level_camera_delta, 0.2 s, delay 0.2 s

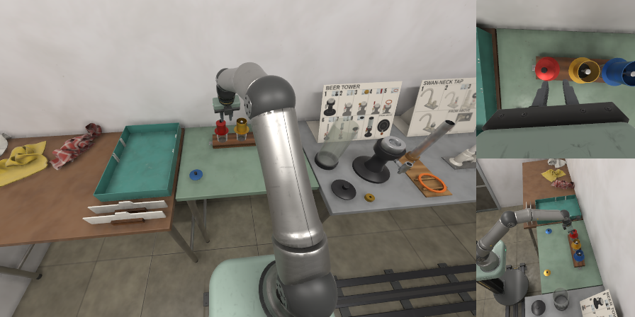R -56 535 705, -6 96 26, 97 0 22, 28. Base. Camera 724, 0 76 65, 100 0 0

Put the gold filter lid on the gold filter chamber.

R577522438499509500506 B500500500
